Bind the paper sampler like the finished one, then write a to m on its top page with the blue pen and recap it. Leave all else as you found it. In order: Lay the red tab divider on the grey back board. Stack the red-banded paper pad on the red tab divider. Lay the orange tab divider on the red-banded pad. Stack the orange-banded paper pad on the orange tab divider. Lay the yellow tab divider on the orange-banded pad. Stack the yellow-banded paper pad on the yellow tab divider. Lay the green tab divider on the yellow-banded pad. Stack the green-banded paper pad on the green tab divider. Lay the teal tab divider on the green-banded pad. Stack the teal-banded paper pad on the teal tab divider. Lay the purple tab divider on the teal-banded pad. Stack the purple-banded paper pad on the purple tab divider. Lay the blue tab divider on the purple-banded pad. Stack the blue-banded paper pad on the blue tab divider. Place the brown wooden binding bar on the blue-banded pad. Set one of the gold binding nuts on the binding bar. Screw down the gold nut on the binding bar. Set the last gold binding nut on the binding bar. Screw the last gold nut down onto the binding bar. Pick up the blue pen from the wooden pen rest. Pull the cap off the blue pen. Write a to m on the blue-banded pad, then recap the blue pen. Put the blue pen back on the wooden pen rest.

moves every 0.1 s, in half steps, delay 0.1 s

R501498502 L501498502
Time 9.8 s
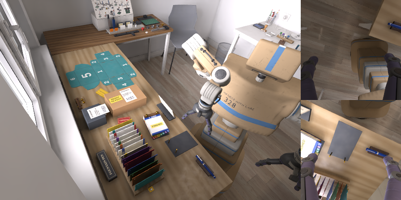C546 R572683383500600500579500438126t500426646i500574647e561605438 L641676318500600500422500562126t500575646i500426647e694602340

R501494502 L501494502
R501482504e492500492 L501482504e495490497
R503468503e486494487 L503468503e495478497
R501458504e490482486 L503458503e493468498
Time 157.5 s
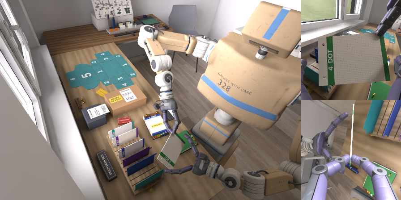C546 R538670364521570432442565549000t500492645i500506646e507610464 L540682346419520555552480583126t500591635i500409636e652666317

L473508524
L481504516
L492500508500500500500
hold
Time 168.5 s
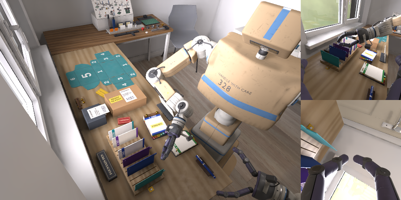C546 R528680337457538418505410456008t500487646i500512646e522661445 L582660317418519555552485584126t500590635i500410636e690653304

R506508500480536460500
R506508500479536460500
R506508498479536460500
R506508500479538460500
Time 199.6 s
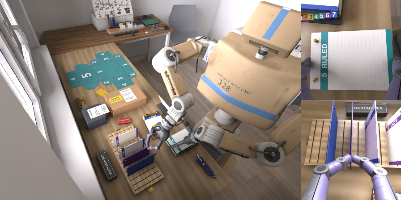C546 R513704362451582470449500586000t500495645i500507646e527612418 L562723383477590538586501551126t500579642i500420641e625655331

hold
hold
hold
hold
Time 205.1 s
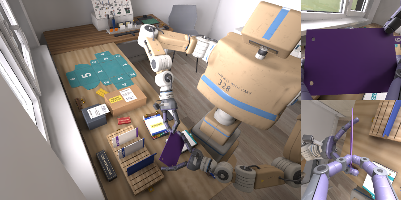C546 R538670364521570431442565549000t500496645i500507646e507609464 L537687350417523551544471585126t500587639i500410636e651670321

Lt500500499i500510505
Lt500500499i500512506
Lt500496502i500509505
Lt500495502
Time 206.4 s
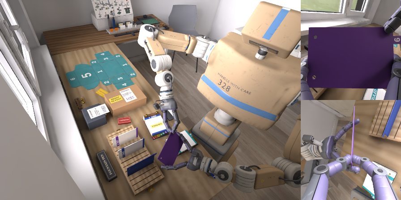C546 R538670364521570431442565549000t500495645i500507645e507609464 L537687350417523551544471585126t500582642i500416640e651670321

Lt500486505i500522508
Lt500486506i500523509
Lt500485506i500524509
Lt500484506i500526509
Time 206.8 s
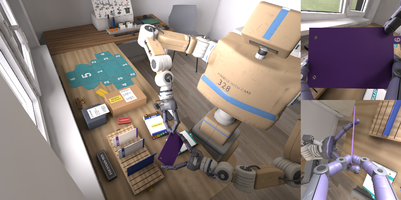C546 R538670364521570431442565549000t500495645i500507645e507609464 L537687350417523551544471585126t500580642i500418641e651670321

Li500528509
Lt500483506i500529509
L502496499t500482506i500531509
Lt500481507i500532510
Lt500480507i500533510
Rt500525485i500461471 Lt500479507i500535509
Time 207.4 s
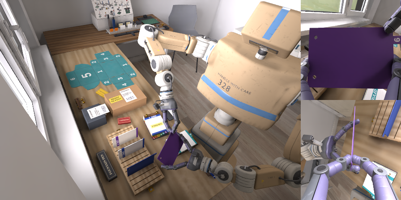C546 R538670364521570431442565549000t500495645i500507645e507609464 L537687350417523551544471585126t500579642i500418641e651670321

Lt500477507i500536509
Li500538509
Rt500513493i500478488 Lt500475508i500539510
Rt500500499i500499500
Rt500498500i500502500 Lt500473508i500542510
Rt500497500i500504500
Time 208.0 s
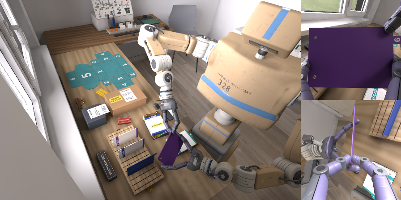C546 R538670364521570431442565549000t500493646i500508646e507609464 L537687350417523551544471585126t500579642i500419641e651670321

Rt500493500i500507500 Lt500471508i500544509
Rt500491500i500508500 L502496499t500470508i500546509
Rt500494500i500505500 Lt500470508i500548509
hold
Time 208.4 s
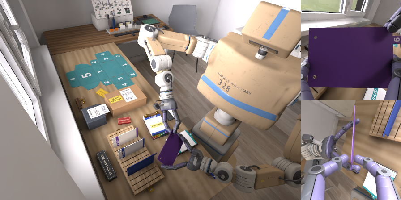C546 R538670364521570431442565549012t500485646i500514646e507609464 L537687350417523551544471585126t500578643i500419641e651670321

Ri500500501
hold
R502492506
R498482515
R485486527504504505500t500501500i500496499 L511504509495504497500
R465502537512512513500t500508497i500487495 L523514525485512492500
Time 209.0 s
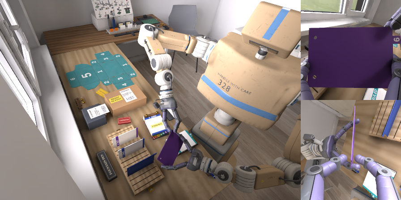C546 R538668366521570431442565549014t500484646i500515647e507608466 L537687350417523551544471585126t500579643i500419641e651670321

R447526540521520523500t500502499i500495498e506474492 L540524539475522484500
R433550544528526534500t500508497i500488495e507472471 L556534551465530479500
R430562547530528539500t500499501i500501501e507478452 L566540556460534476500
R428566553531528543500t500504499i500493498 L571542561458536474500
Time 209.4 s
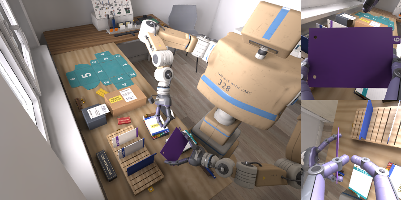C546 R526674374500580440440548564001t500489644i500507644e508604466 L545693358429541557554480582126t500579643i500419641e650666318

R429566559531528545500t500497502i500504503 L577544561456538475500e466462491
R433564566531524545500i500507503 L581544560456538477500e462464496
R445556555523518539500 L584544555457538481500
R457546533516512527500t500499501 L586544555457540481500
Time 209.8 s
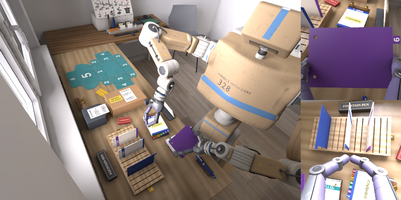C546 R509689387464585462445513583002t500489645i500507645e510603453 L562704371454570554572494569126t500579643i500419641e645659316

R473532514509506516500 L573542544465532485500e458474514
R491514505 L542538526481518491500e475482507
R501502502 L520528511493510496500
L507510504
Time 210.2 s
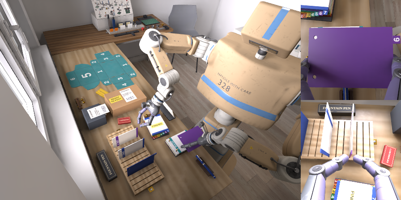C546 R502697392451582470449500586008t500488646i500512647e511607446 L577715379473586543586501552126t500579643i500419641e638656318

hold
hold
hold
R498506499 L491496513495498497500
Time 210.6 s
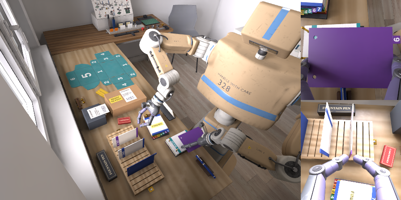C546 R502697392451582470449500586008t500488646i500512647e511607446 L577716380474587543587501550126t500579643i500419641e638656318

R490514494 L477496523490494494500
R482522495 L460498520488494495500
R479526493 L449500512491496496500
R486520494 L452504501493498498500
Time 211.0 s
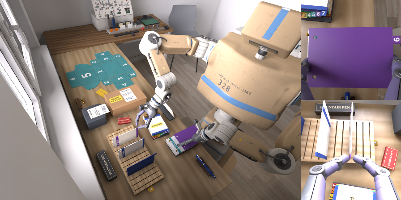C546 R499701391451582471449500586008t500488646i500512647e510610447 L570717383476590537585501553126t500579643i500419641e630653324

R495510495 L464506491496498499500
R499502496 L479508491
R504498499t500505500i500495500 L491510496
L498510499
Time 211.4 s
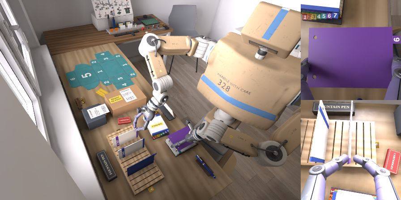C546 R497704390451582471449500586008t500488646i500512647e509612447 L563719382477591534584501554126t500579643i500419641e624651329

Rt500505500i500495500 L502508499
Rt500500499i500495500 L502508499
Rt500508496i500489495 L502508501
Rt500519489i500474484 L504510501
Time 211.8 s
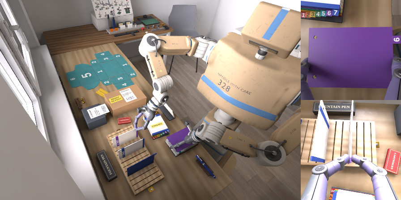C546 R497704390451582470449500586000t500490646i500507647e509612447 L563721382477591534584501554126t500579643i500419641e624652330

Rt500529482i500464472 L504510501
Ri500464472
Rt500528483i500464473
hold
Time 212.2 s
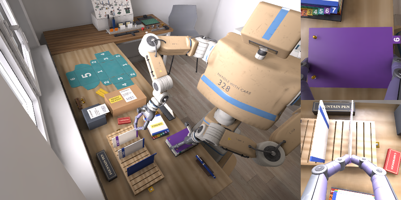C546 R497704390451582470449500586000t500493645i500505646e509612447 L563723382477591534584501554126t500579643i500419641e624653331

hold
L502500499500498500500t500485505i500524508
L500500500t500500499i500500501
R502496501 L501500502500498500500t500502499i500498499
Lt500503498i500496497
Lt500509494i500493495
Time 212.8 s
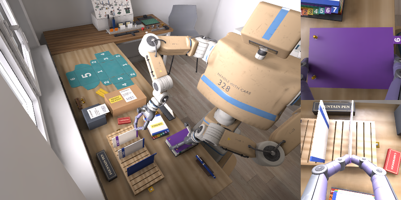C546 R497704389451582470449500586000t500493645i500505646e509612447 L563724382477591534584501555126t500581641i500416640e624653331

Lt500510493i500491494
Lt500508495i500494496
R502494501 L502494499t500502499i500499500
R502482501 L502476499i500502502
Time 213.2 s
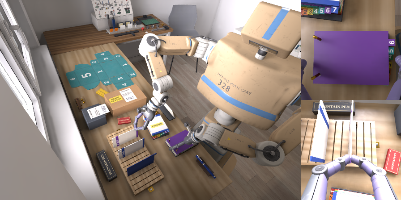C546 R497704390451582470449500586000t500493645i500505646e509612447 L563724382477591534584501555126t500592634i500408635e624653331

R504464501 L501458498502498501500
R512434505 L493446481512494505500
R516408506 L480440464524488512500
R521390507e517422516 L468442445534480518500
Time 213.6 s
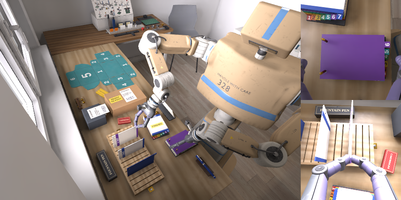C546 R497697390451582470449500586000t500493645i500505646e510608448 L561716381474589537582500557126t500590635i500410636e625651328

R528384503497498497500 L463446434539476522500
R545404477488490487500 L464446431540474526500
R563434449479482477500 L468444430541474528500e566524463
R579462432472476466500 L472442429540476530500e563524472
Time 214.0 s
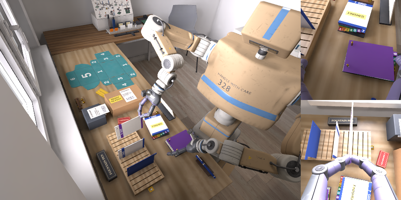C546 R504675389456582465446506584000t500493645i500505646e513593455 L553704368454571553572495569126t500590635i500410637e637654318

R589480425469472457500 L474442428538476533500e557528482
R596490428470468450500 L478442427538474533500
R598494433470466450500 L484442428536474532500
R587496447471470456500 L490450441529480529500
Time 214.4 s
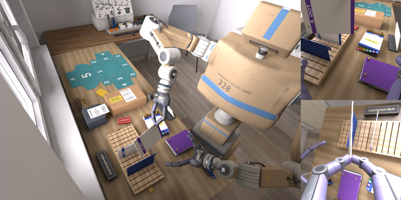C546 R523670373490581443438540568000t500493645i500505646e510599462 L546691352430542559560489579126t500590635i500410637e650660313

R570498460477476463500 L494460456523484523500
R540498479485486477500 L497476476512490513500
hold
hold
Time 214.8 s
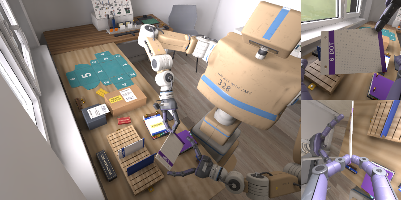C546 R538670364520571432441564550000t500493645i500505646e507609464 L544682341419521555552484584126t500590635i500410637e657664314

L503498503
L501498504502500499500
L492500508501502498500
L482504517503504495500
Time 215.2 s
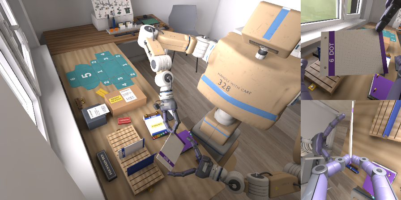C546 R538670364521570431442565549000t500493645i500505646e507610464 L544682342419520555552484584126t500590635i500410637e655665314

R502496501 L472508526503504495500
L465510531503504495500
L472508525501502496500
L482504517
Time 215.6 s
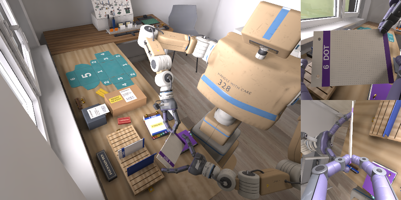C546 R538670364521570431442565549000t500493645i500505646e507610464 L538684346421521557554481582126t500590635i500410637e649663316

L492500508
hold
hold
Lt500496504i500507505
